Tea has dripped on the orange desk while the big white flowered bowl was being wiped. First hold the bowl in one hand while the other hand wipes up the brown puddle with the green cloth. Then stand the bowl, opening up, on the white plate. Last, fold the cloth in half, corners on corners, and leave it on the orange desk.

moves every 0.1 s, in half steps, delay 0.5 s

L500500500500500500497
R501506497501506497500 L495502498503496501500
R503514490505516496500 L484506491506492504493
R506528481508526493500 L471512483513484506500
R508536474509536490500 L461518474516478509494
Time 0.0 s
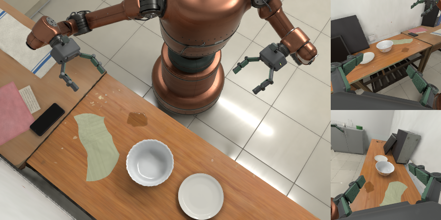C569 R425791394564535432446457428138e394835493 L579806400424537446462541583138e666854465

R509544471510540488500 L453520470520472510500
R509546471512542485500 L450522467521470512493
R509544471512542487500 L450520467521470512500
R508544469512544487500 L450524467521470512493
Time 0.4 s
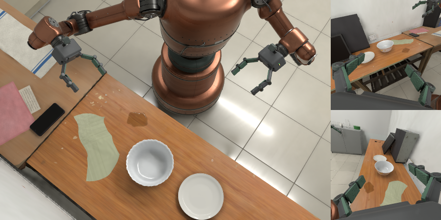C569 R426793392560535428440460431138e395837496 L576807399426538445458538582131e665854464

R509544471512544487500 L451522469521472512500
R509544471512544487497 L451522469521472512494e440500445
R509546471512542487500 L451522469521472512500
R509546471512542487500 L450524467523470511494
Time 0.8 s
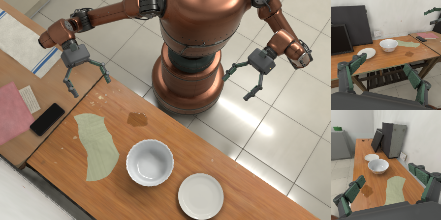C569 R427801387543536417421470446138e397839502 L568811393434541437442524578121e661853456

R509546471512542487500 L449522470521470512500
R509544471512542487500 L449522470521470512493
R509544471512544487500 L451522469521470512500
R509544471512544487500 L450524467523472511494
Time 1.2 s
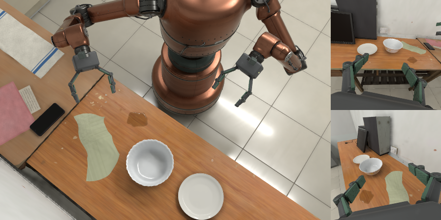C569 R429809381523540411408480467135e395836506 L559815388442545432428510568112e651853447

R509546471512544487500 L450522467521472512500
R507546472514544486500 L450524467521472512494e444476463
R510546473514542486500 L451522469521470512500e456464460
R510544473512542487500e497460403 L451522469521470512493e464452458
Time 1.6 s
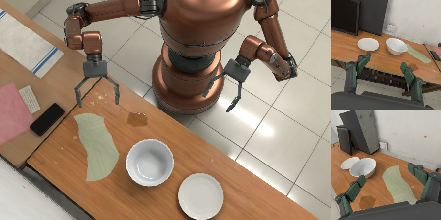C569 R430818376503546411401489491135e393831501 L550820382451550429416496554101e639852439

R510544473512542487497 L449522471522472513500e460454459
R509544471512544487500 L451524469522472513494e461454461
R507544472514544486500 L451522469521472512500e457454462
R510544473514544486500 L451522469521472512494e454452466
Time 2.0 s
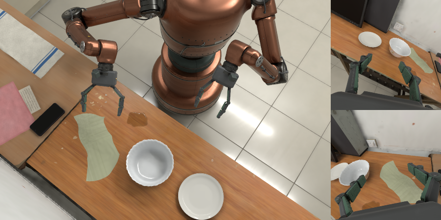C569 R432826371484553417401497517135e391825488 L541824376460557428409484538092e628848432

R510546475514542486500e529490398 L451522469521472512500e452452468
R511546473512542485500e531486404 L449522470522472513494e451452471
R511546473512542485500e533480409 L451522469521472512500e450452473
R510544473512542487500e537480413 L449522470521472512494e449452476
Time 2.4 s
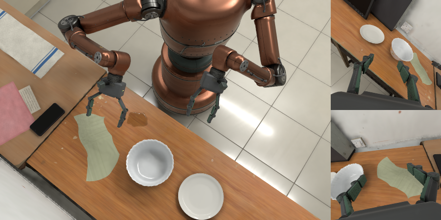C569 R433834366468561427409502542132e392818470 L532828370468564430405473518083e621840425

R510546475514542486500e541486417 L451522469521472512500e448452478
R512546474514542486497e542490421 L451524469522472513493e446454481
R512546474512542487500e542490428 L451522469522472513500e448452485
R512544474512542487500e543490431 L449522471522472513494e444452486
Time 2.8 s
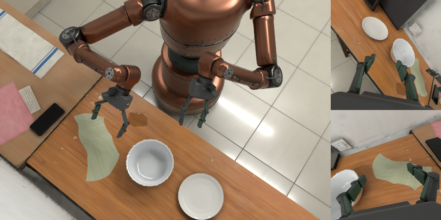C569 R435842361456569442424506565132e397816452 L523832364476571434406465497073e612832419

R512546474512542485500e544490438 L451522471521472512500e443450489
R511546473512542485500e544490440 L449522471521472512497e442452491
R510542475510538488500e541488447 L456520473519474510500e447456495
R510532480509532490500e534486458 L465514479514480510500e459464498
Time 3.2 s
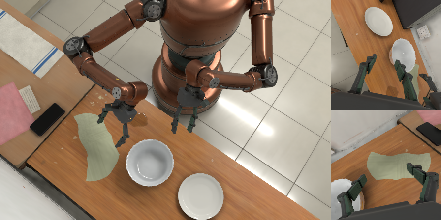C569 R436850356449576461444504583129e405814438 L514836359482578440411461476063e603823416

R506520487506520494500e522488473 L479508488508488506500e474478499
L490502495503494503500
R502504499499502498500
hold
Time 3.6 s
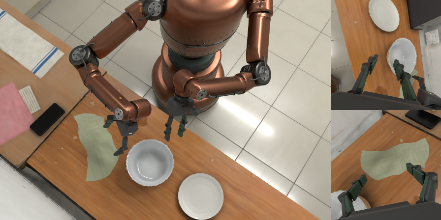C569 R438858351447583481467501595129e413812427 L506840353486584448420460456056e592815414

R501498502
hold
hold
hold
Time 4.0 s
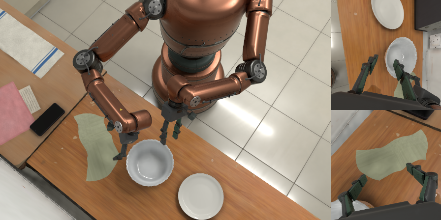C569 R439861350448585488476499597129e416810423 L503842352487586451424460449056e589812414

hold
R500496500
hold
hold
